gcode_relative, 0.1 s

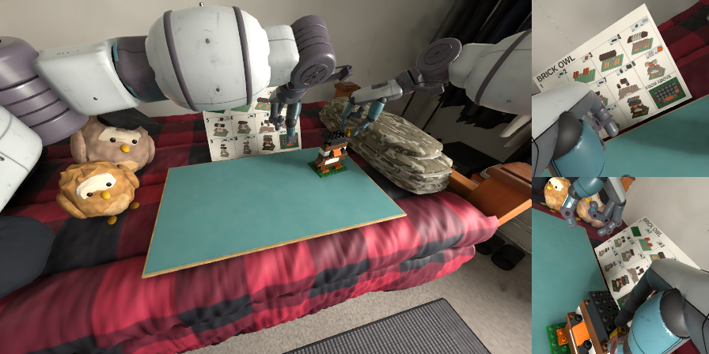R 774 -392 190, 9 14 -99, 51 84 17, 4, tips 21 42 153, 24 76 154, 9 56 78. L 748 -145 207, 1 0 -100, -98 -22 -1, 38, tips 22 -18 143, 22 -98 145, 9 -54 93. Camera 262 -13 481, 73 -12 -68, -16 -99 0

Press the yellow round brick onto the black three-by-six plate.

T1 G91 G1 X0.0 Y0.3 Z0.5 A0.0 B0.0 C0.0 S5.7
T1 M100 (thumb) -0.1 -2.5 0.2
T1 M100 (index) -0.5 1.8 -0.1
T2 G91 G1 X0.0 Y0.0 Z0.0 A0.0 B0.0 C0.0 S37.7
